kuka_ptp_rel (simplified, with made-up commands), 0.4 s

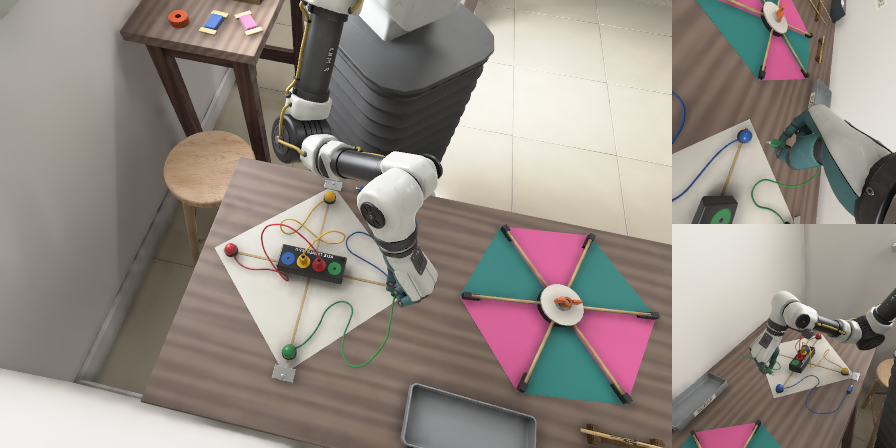R joints 13 25 119 26 -96 -21, 452 -331 88, -5 -30 -95, 87 46 -19, 0, tips 16 40 124, 16 63 125, 7 45 63, -10 42 56, -22 41 51. Torso joints 290. Base. Camera 573 -569 785, -37 28 -89, 54 84 4

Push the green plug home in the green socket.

PTP_REL {A1 -12.39, A2 -3.94, A3 9.05, A4 -18.91, A5 10.57, A6 -1.28}
GRIP(0.4)
